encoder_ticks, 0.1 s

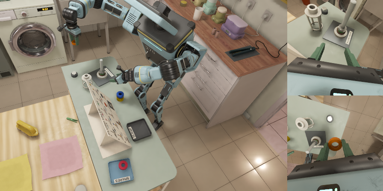R joints -30 121 65 89 106 -95 -161, 515 -412 271, 0 0 -100, 14 -99 0, 40. L joints 140 13 -134 115 -17 -6 -59, 429 -81 119, 11 -76 -64, -99 -14 -1, 64. Torso joints 414. Base. Camera 1105 722 1241, -50 -38 -78, -71 70 11
1705,3421,2789,3063,3259,968,215,40,3635,2194,526,3351,1855,1976,1373,64,414,0,0,2048

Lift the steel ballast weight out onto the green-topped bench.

1705,3421,2789,3063,3259,968,215,34,3596,2121,563,3271,1851,2011,1376,64,414,0,0,2048
